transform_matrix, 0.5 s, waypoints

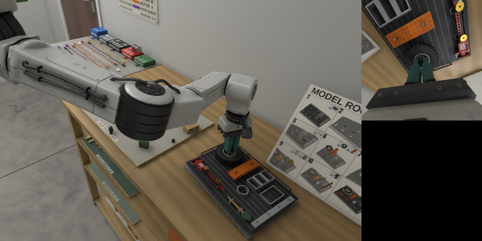R 823 -321 72, 0 0 -100, -92 38 0, 11. Base. Camera 270 -661 649, 55 58 -60, 74 -67 3
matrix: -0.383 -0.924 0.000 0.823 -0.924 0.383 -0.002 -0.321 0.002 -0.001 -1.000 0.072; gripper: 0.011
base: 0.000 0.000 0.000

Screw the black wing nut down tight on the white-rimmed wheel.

matrix: -1.000 -0.018 -0.003 0.824 -0.018 1.000 -0.003 -0.321 0.003 -0.003 -1.000 0.071; gripper: 0.006
